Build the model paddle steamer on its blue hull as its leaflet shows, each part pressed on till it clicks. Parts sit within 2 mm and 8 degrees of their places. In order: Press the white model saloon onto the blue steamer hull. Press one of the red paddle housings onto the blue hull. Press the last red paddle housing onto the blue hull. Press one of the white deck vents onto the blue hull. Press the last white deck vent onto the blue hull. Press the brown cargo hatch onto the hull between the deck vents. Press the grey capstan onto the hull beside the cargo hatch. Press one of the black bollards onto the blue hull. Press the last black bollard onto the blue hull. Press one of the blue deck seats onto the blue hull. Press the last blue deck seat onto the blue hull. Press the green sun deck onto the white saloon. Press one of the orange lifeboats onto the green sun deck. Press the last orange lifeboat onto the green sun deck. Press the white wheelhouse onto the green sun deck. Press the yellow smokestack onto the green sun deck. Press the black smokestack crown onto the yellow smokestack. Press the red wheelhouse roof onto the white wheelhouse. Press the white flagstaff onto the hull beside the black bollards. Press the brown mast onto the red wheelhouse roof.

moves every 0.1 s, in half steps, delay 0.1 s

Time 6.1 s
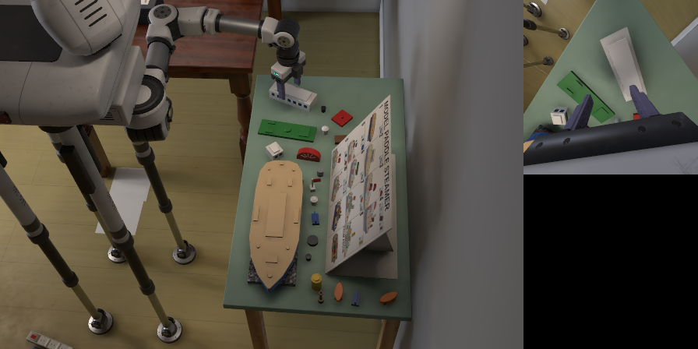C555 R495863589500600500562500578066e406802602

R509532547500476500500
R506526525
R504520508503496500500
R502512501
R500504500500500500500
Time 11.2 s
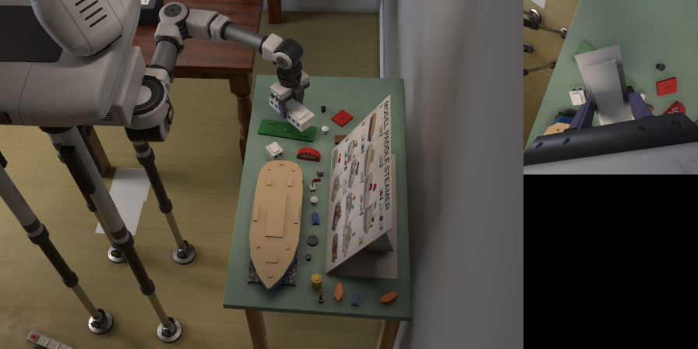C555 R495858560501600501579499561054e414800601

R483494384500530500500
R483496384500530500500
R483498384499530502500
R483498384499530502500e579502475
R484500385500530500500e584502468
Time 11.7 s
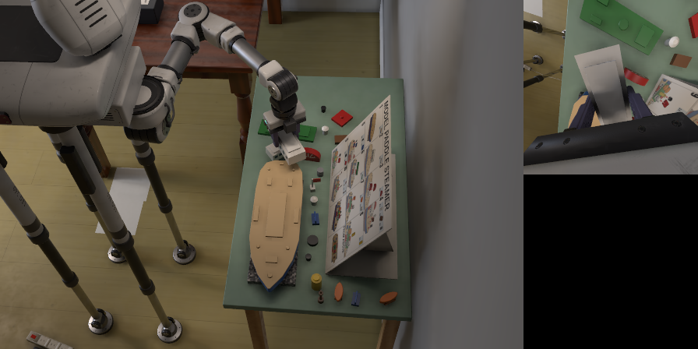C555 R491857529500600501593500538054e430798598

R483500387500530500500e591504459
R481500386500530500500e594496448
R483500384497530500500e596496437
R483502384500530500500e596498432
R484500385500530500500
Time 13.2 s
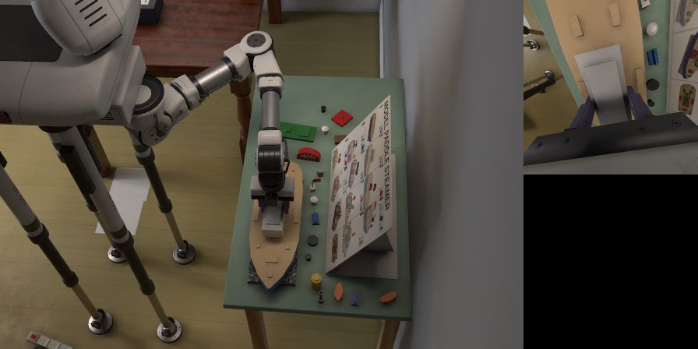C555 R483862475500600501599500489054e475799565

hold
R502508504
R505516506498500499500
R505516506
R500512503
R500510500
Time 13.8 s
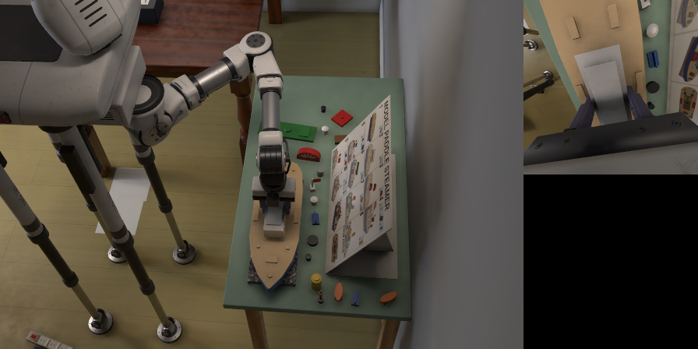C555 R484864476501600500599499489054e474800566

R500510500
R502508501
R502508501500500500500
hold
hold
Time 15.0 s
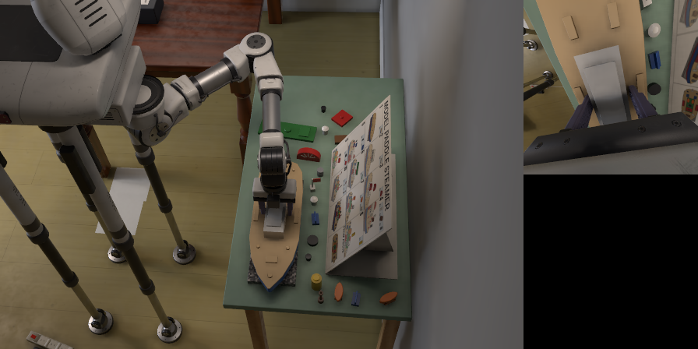C555 R484866477500600500599500489063e474801566

hold
R498472499
R500444503
R507426523498500499500
R517430550497500500469
R529450577496498502500e440496565
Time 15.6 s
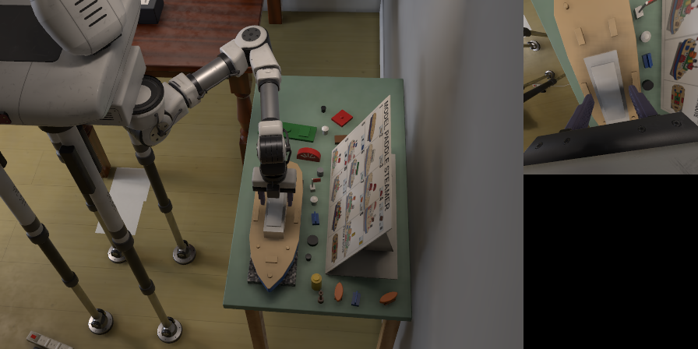C555 R485854480501600499599499489063e472796568

R539472595494498501500
R545488602494498501500
R548494602494498501500
R552498600496498499500
R558498599496498499500
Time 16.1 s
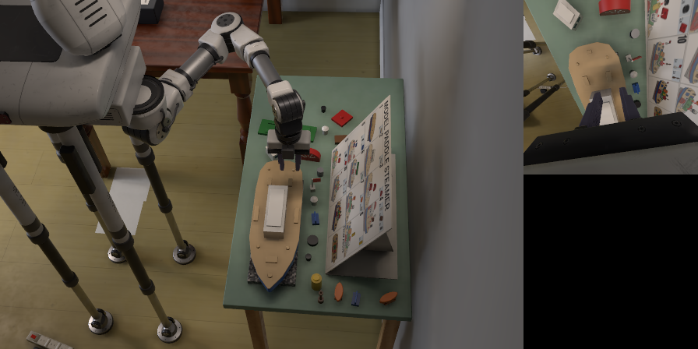C555 R495848504500600494600500491032e455798585

R563498596494498501500
R566498592494498501500
R569498588496498499500
R573498586494498498500
R578498582494498498500
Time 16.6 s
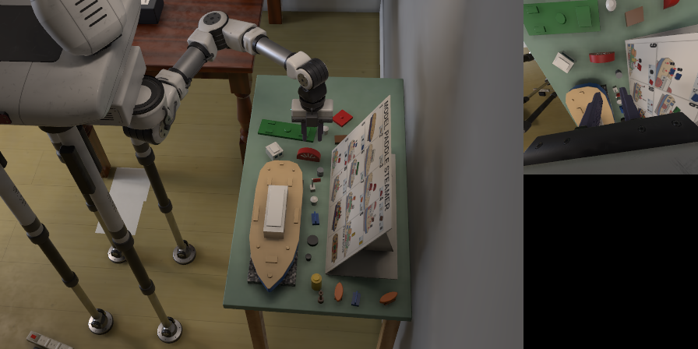C555 R512848528499599489600500493032e444802592

R581498579496498499500
R583508573496498499500
R584520568496498499500
R583540563496498499500
R581554556496500499500
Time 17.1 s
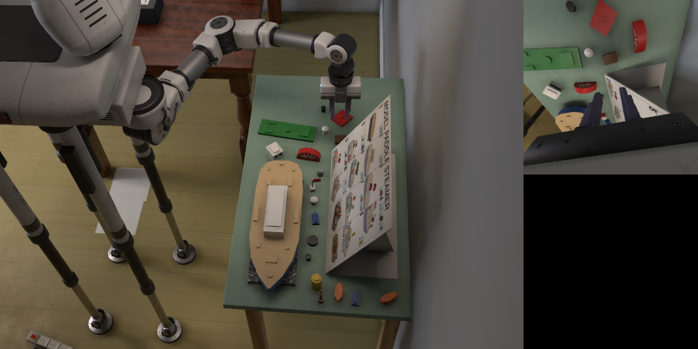C555 R533850548499599483600500494032e449804590

R583564550496500499500
R581562546497498500500
R566556535498498499500
R549548525
R528536513
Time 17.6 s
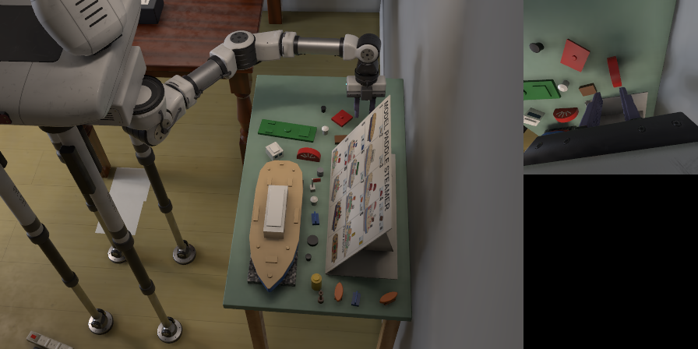C555 R551865560499598479600500495032e462810580

R510524503
R503512500
R501504498
hold
hold
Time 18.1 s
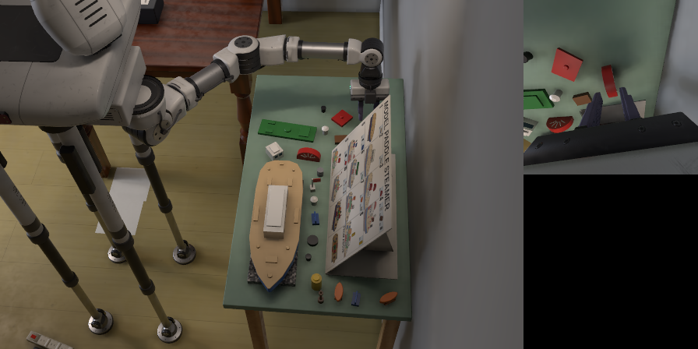C555 R554870561499598480600500495032e464813577

hold
R500506500
R500516500499498502500
R500530500
R500538500
R500538500
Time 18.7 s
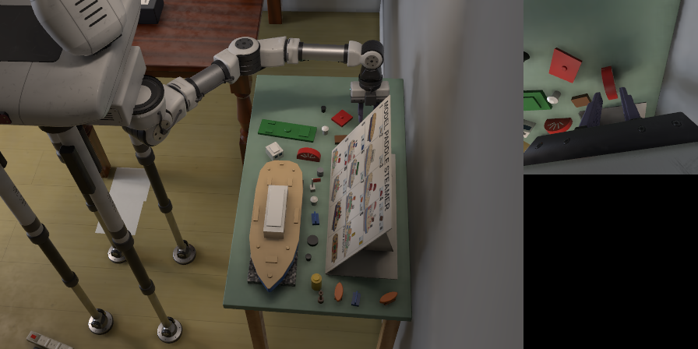C555 R554873561499598479600500496032e464814577

R502532501
R500522500
R500514500
R500506500
hold
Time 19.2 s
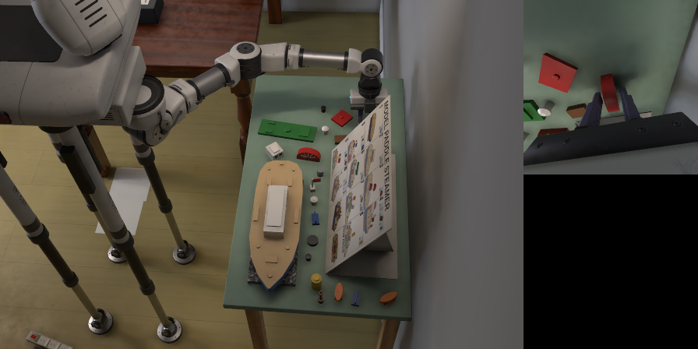C555 R554880561499598479600500496032e465818576

R500500500500500500478
hold
hold
hold
hold
hold
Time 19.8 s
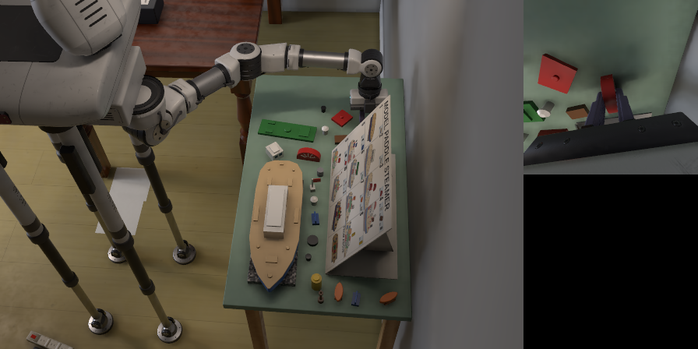C555 R554880561499598479600500496020e465818576

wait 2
R498476499
R491450496
R471424488
R450412483
R438408476500502500500
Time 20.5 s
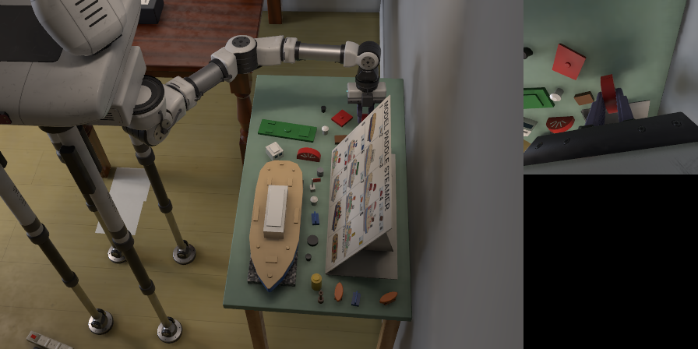C555 R550869560499598480600500496019e462814579

R430412470e450472540
R423426462499502502500
R417440454
R411466445499502502500
R408488436499502502500
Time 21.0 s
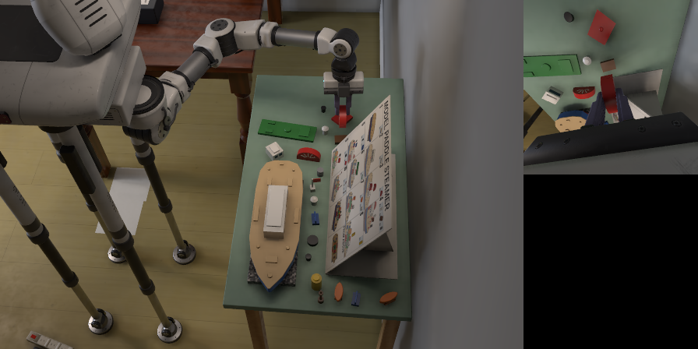C555 R531850550500598480600499495019e448807590

R411500425499504502500
R416502419
R424504412
R431504405499502502500
R440504400
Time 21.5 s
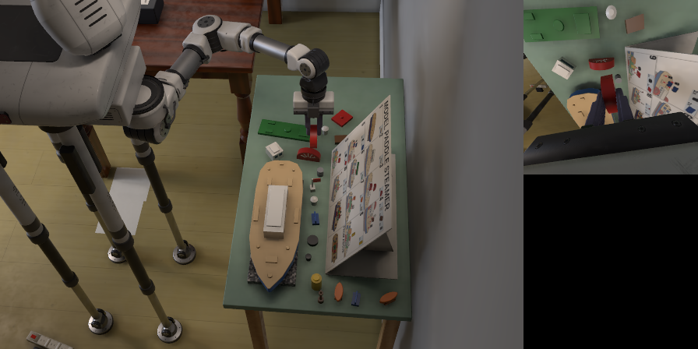C555 R510850530499598480600499493019e439807595

R450502394499502502500
R459502389
R467502387497502500500
R476502386497504500500
R484504385
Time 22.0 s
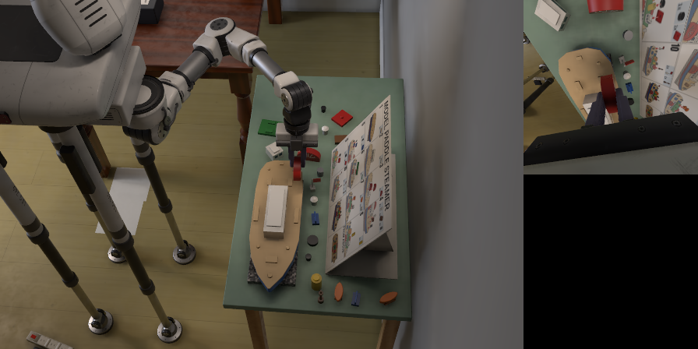C555 R499850502499598479600499491019e448806590

R493512387500502500500
R498522393e579506432
R502534421
R502544454
R500538483
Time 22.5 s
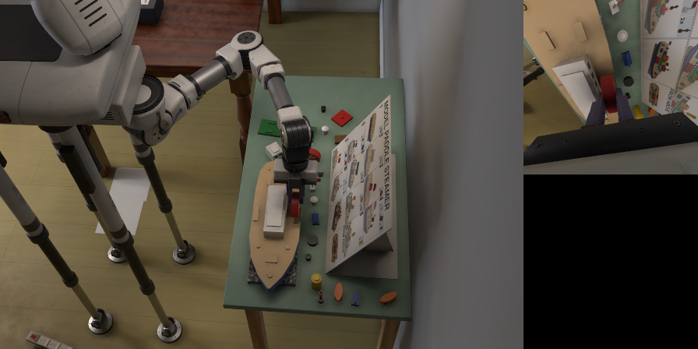C555 R498856477498598480599500490019e468806574

R501524496
R500510500
R500504503
hold
hold
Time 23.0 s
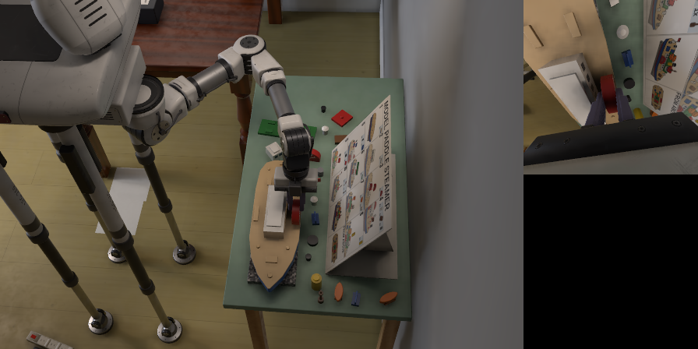C555 R498861476498598479599499490019e469809573

hold
R500508500
R500514503
R500516503
R502512501
R500512500
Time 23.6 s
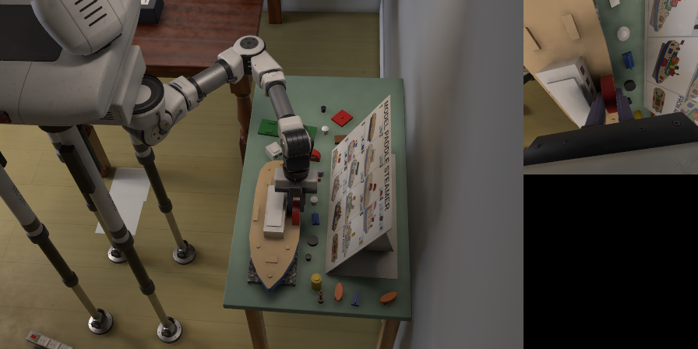C555 R498863476498598479599499490019e468810573

R500510500
R500510500
R502508501
hold
hold
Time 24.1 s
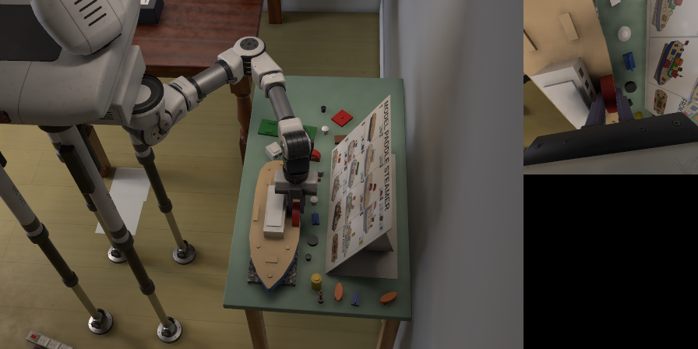C555 R498865476498598479599499490019e468811573

R500504500500500500514
R500500500500500500506
hold
hold
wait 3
R500472500
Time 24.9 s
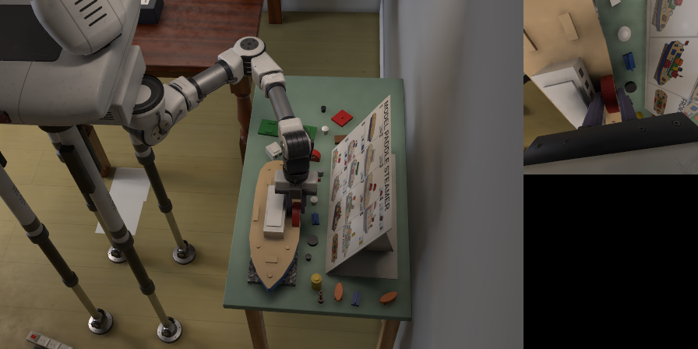C555 R498865476498598479599499490025e468811573

R500444503500498500500
R502436517503488502500
R505446534505478504507
R508464546505470506500
R510482553505464506500
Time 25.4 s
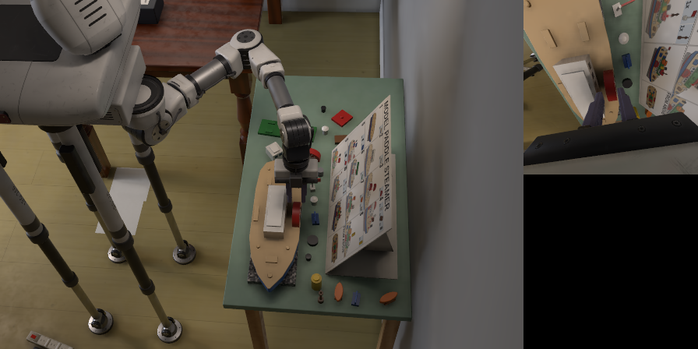C555 R498853480499598481600501498025e467804575

R511494556507462508500
R511500556508462506500
R509504557506462505500
R509508557506462505500
R509512557506462505500e470502523
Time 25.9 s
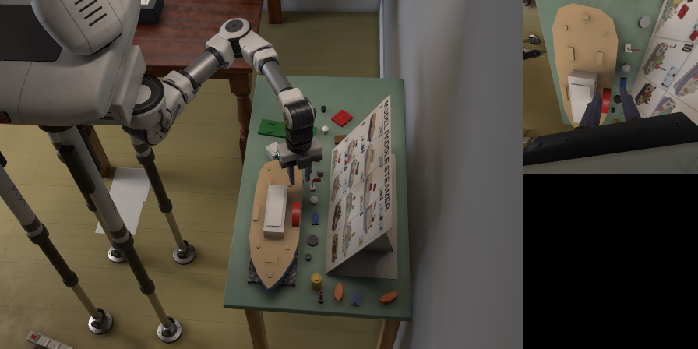C555 R501851494499599485595505531032e459800582

R511516556506462505500
R511518556506462505500
R511516556506462502500
R509518557506462502500
R511518556506462502500
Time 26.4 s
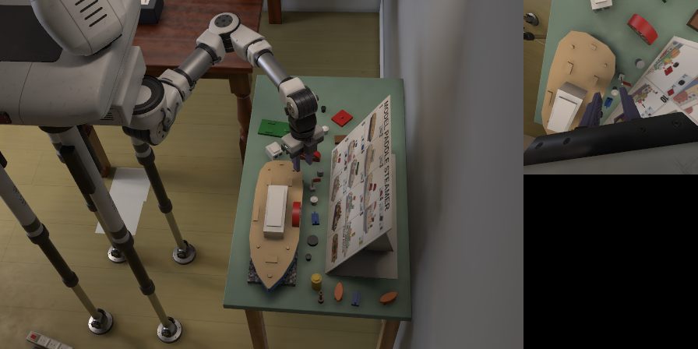C555 R503855509500600490579506561032e451800588

R511516556506462502500
R511516556506462502500
R509518557506462502500
R508522556506462502500
R508528556506462502500
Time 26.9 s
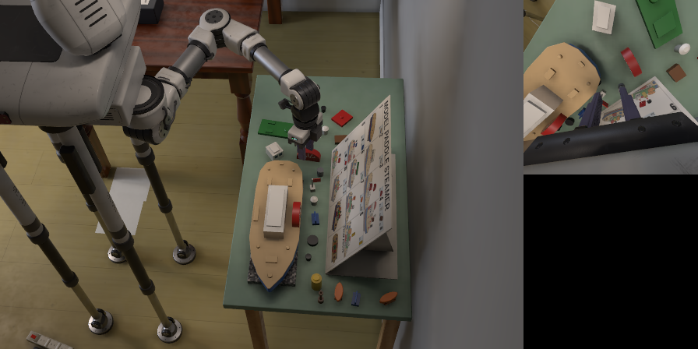C555 R506860523500600495553504585032e444799592

R511532556507464500500
R508536546506470499500
R506534535504476498500
R504530518503486500500
R502522507
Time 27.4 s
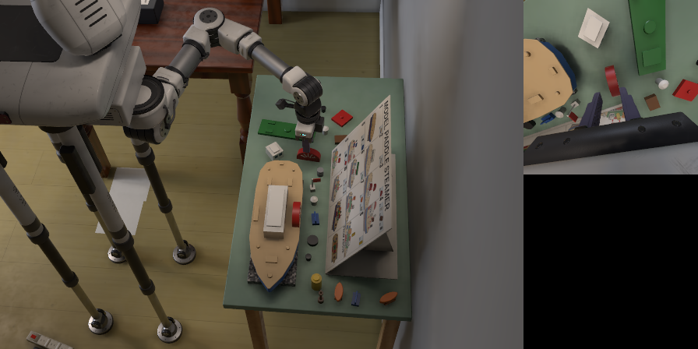C555 R508868536500600500526500596032e439801594

R500512500
hold
hold
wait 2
R498508499
R498516499
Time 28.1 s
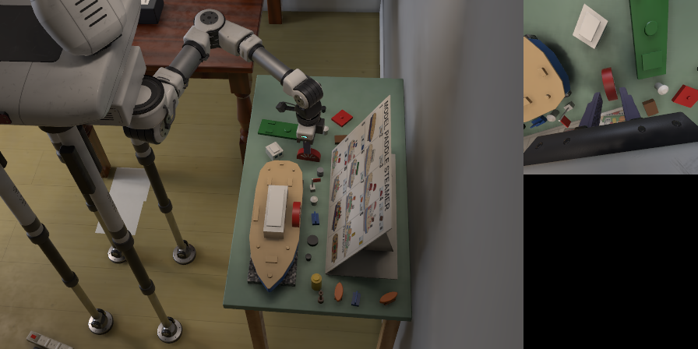C555 R508871537500600501524499597032e440802594

R498528499
R500534500
R500534500e503526500
R500530500
R500522500
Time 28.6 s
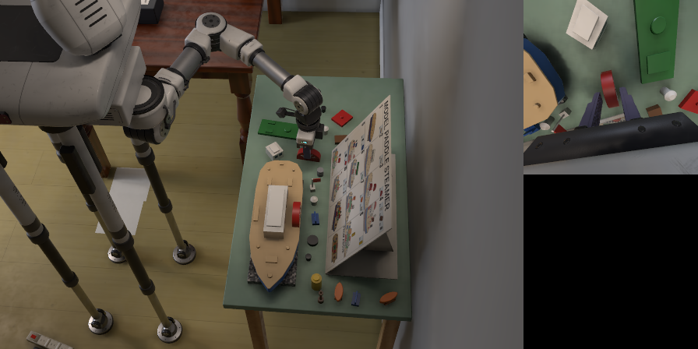C555 R508877537500600501524499597032e440806594

R502512501
hold
hold
R500500500499500502477
hold
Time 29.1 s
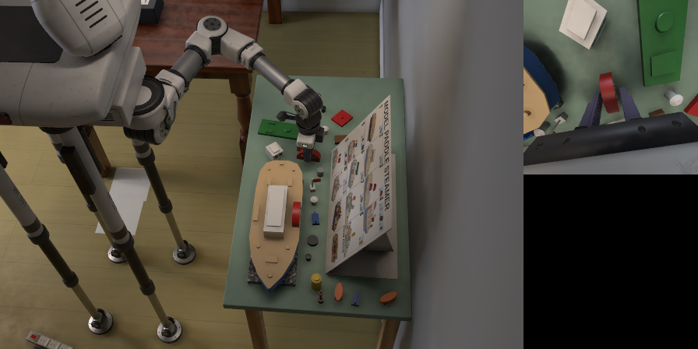C555 R508881537500600501524499597032e440808594

hold
hold
hold
hold
hold
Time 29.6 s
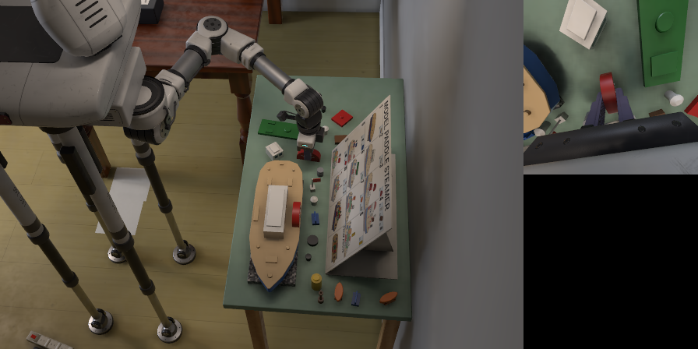C555 R508881537500600500524500597020e440808594

hold
R498482499
R496460495500504500500
R489434482501514498500
R478418466500522500500
R469412454500530500500
R464418448500536500500
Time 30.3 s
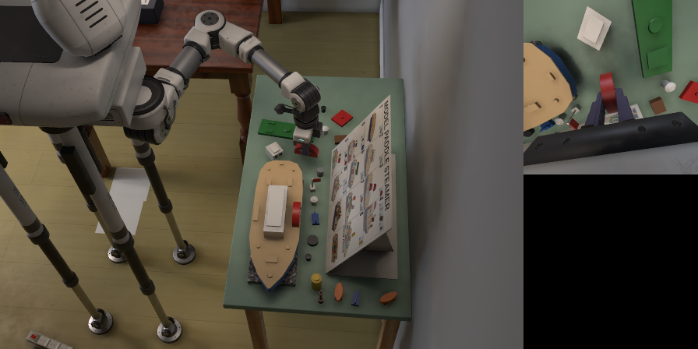C555 R506869533500600500532499595020e440801594

R462438444500540500500
R463460442499540502500
R463472442499540502500
R463474442499540502500
R461474443500540500500
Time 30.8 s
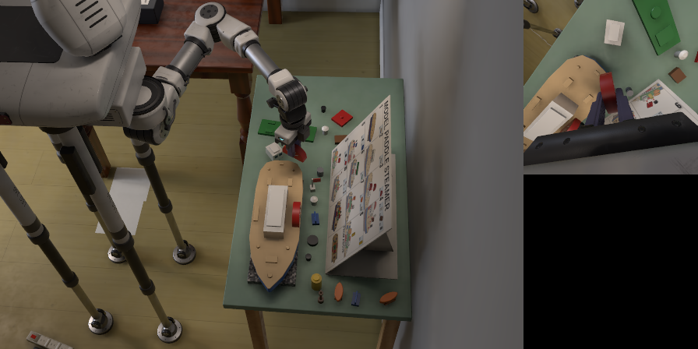C555 R496854519501600500562499578020e443794592

R461474443500540500500
R462474441500540500500
R463478442500540500500
R463486442500540500500
R462494444500540500500e543504470
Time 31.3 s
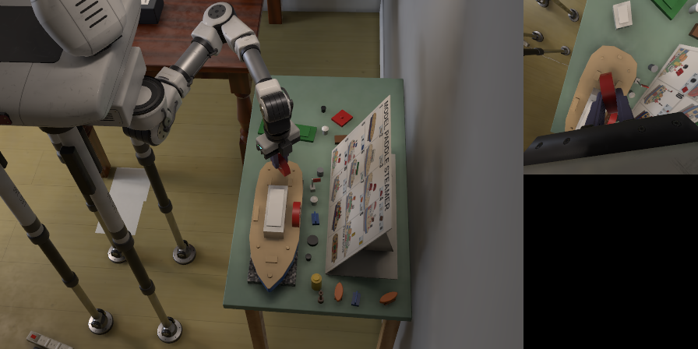C555 R486847504501600500586499551020e451790586

R462498444500540503500
R463500442500540503500
R462504441500540500500
R462508441500540500500
R462526444500540500500
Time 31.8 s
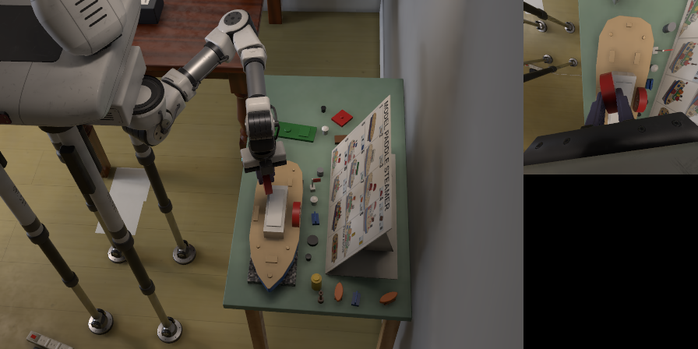C555 R477847489501600501599499517020e463790577

R465544446499538502500
R476558462499528502500
R487558480500514500500
R495544494498506499500
R497526498
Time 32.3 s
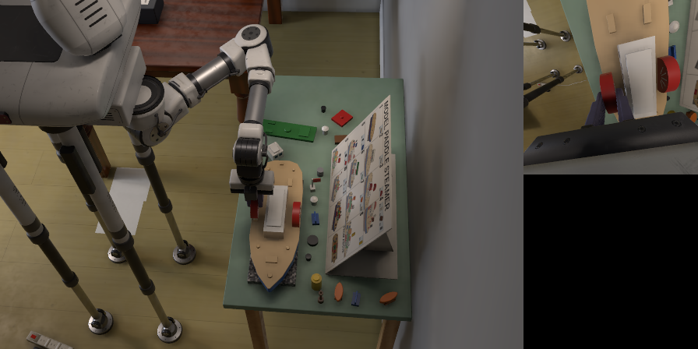C555 R470858478500600501599500489020e473795567

R500512500
hold
hold
hold
hold
R503504502501498498500
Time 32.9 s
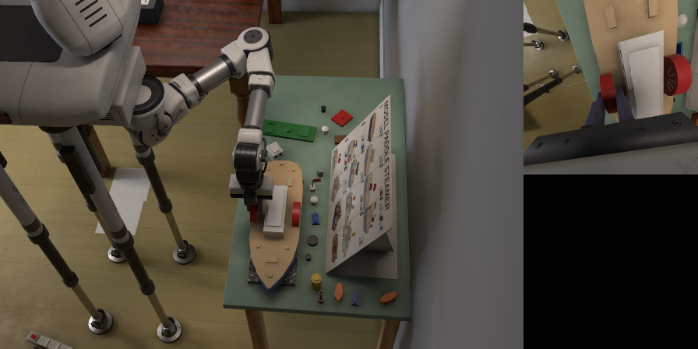C555 R469862477501600500599499488020e473797567

R505508504
R504512501
R500512500
R500512500
R500510500
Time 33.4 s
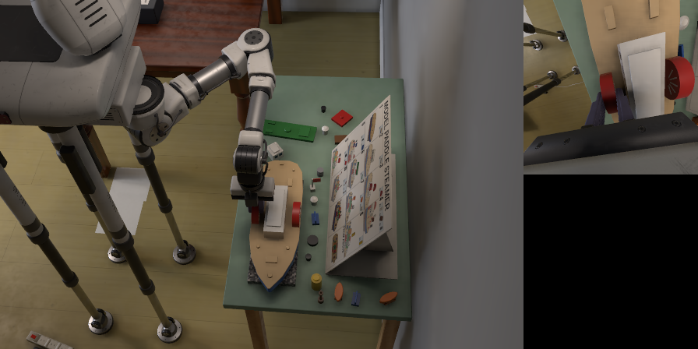C555 R470864478501600501599499489020e473798567

R500508500
R500506500
hold
hold
R502502501500500500514
R502500501500500500506
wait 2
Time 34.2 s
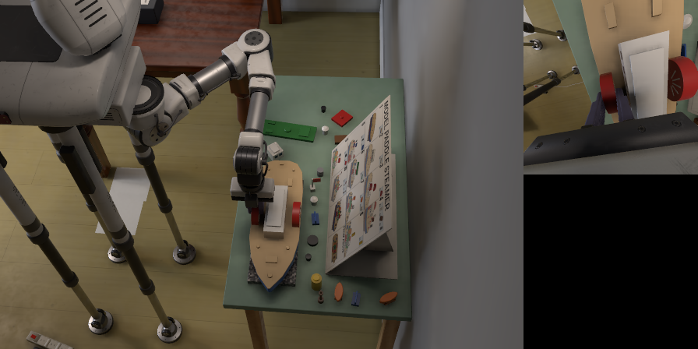C555 R470865477501600500599499489020e473798567

hold
hold
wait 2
R498472499
R502444501
R512426517500508500500e480472520
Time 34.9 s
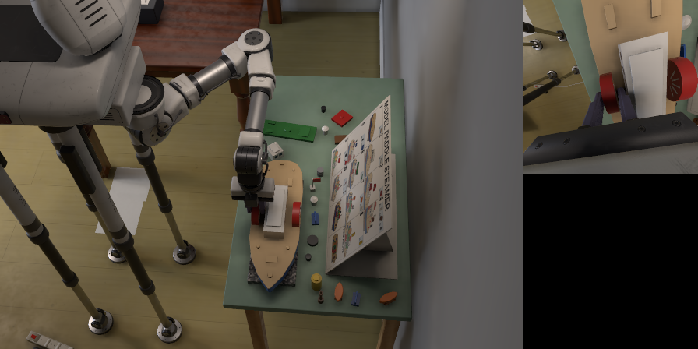C555 R470863478501600500599499489026e473797567

R524428538502516501509e467482537
R537446563502528501500e448496559
R548470582500534500500
R557492591500538500500
R558504592502538501500
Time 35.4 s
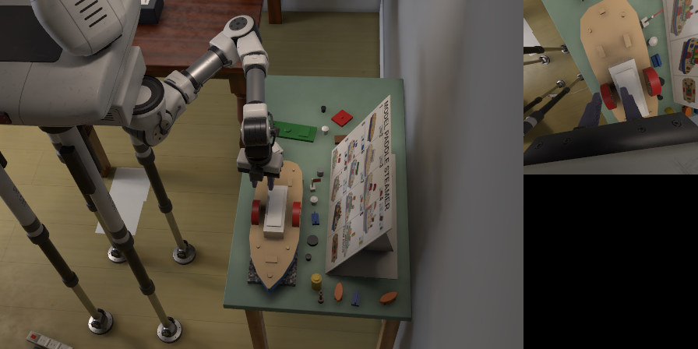C555 R477848489501600500596499472035e463794578

R558514592502540501500
R558520592500540500500
R557522591500538500500
R557522591501538498500
R557522591501538498500
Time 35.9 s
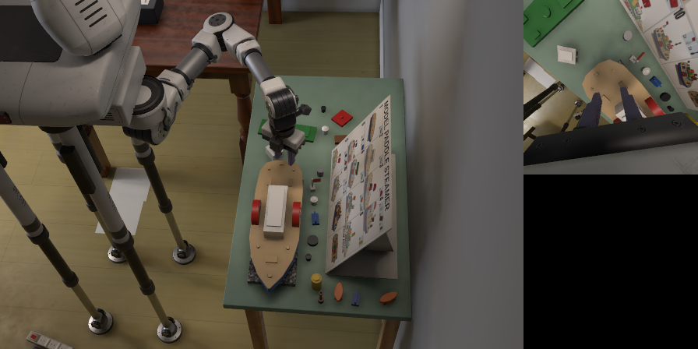C555 R492852513500600500581500441035e447802590

R557522591500540500500
R558522592500540500500
R557522591501538498500
R557524591501538498500
R555530589501538498500
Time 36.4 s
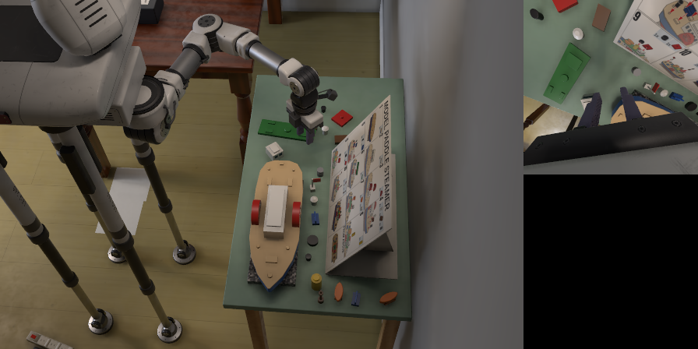C555 R507857537500600500556500417035e438807595

R555542587500538500500
R552550580501534498500
R540552563503526500500
R529546542501518498500
R514536518501510498500
